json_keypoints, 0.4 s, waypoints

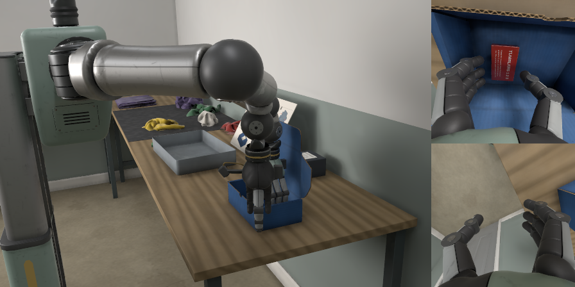R 440 -283 967, 0 -1 -100, 43 90 -1, 73, tips 0 -46 145, 23 44 147, 0 44 147, -23 44 147. L 592 -41 877, 0 0 -100, 0 100 0, 64, tips 0 40 145, 23 -42 147, 0 -42 147, -23 -42 147. Base. Camera 68 -1100 1425, 30 91 -29, 94 -33 -5
{"right": {"points": [440.7, -282.3, 1086.8, 420.5, -324.8, 967.1, 460.2, -240.9, 966.5], "thumb": [0.0, -46.2, 144.8], "index": [23.0, 43.9, 146.9], "middle": [0.0, 44.2, 146.7], "ring": [-23.0, 44.3, 146.7]}, "left": {"points": [591.6, -41.3, 997.0, 592.3, 1.3, 877.1, 592.1, -82.9, 876.8], "thumb": [0.0, 40.4, 144.7], "index": [23.0, -41.8, 146.9], "middle": [0.0, -41.5, 147.1], "ring": [-23.0, -41.8, 147.1]}, "base": [0.0, 0.0, 0.000]}

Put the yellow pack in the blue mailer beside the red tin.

{"right": {"points": [440.0, -281.7, 1087.2, 419.9, -324.3, 967.5, 459.6, -240.4, 967.0], "thumb": [0.0, -45.9, 144.8], "index": [23.0, 44.1, 147.0], "middle": [0.0, 44.2, 146.6], "ring": [-23.0, 44.2, 146.7]}, "left": {"points": [590.5, -40.6, 1065.3, 590.9, 1.0, 945.5, 590.7, -80.7, 945.0], "index": [23.0, -38.8, 146.8], "middle": [0.0, -38.5, 146.1], "ring": [-23.0, -38.8, 147.1]}}
